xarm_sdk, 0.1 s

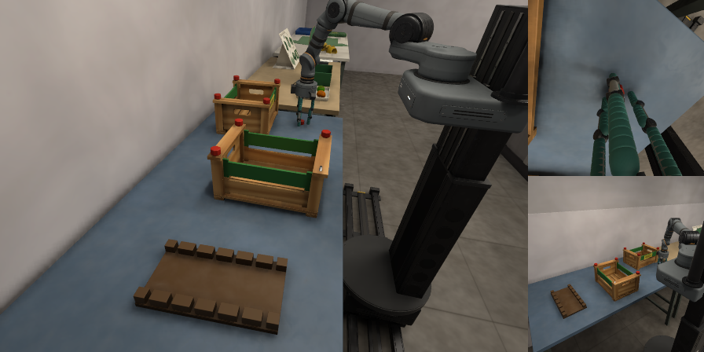R 492 -362 797, 1 -1 -100, -34 -94 0, 50. Base. Camera 396 977 1361, 17 -81 -56, -97 -23 3
arm.set_servo_cartesian([491.8, -361.7, 796.9, 179.8, -0.5, -19.9])
arm.set_gripper_position(329)
base.move(0.0, 0.0, 0.0)

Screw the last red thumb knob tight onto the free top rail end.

arm.set_servo_cartesian([491.1, -362.1, 797.0, 179.7, -0.5, -19.8])
arm.set_gripper_position(64)
